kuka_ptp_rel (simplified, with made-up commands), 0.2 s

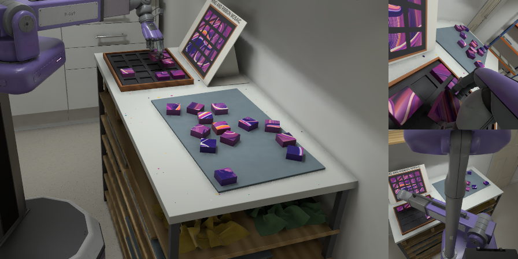R joints -62 85 125 -36 -98 109, 421 461 86, 1 -1 -100, 67 -74 1, 44, tips 15 14 122, 24 73 123, 6 74 123, -8 28 64, -17 31 57. Torso joints 695. Base. Camera 916 -1380 827, -15 85 -50, 98 20 5

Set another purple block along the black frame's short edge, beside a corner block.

PTP_REL {A1 -4.11, A2 0.12, A3 33.6, A4 1.93, A5 -3.75, A6 6.36}
GRIP(29.9)
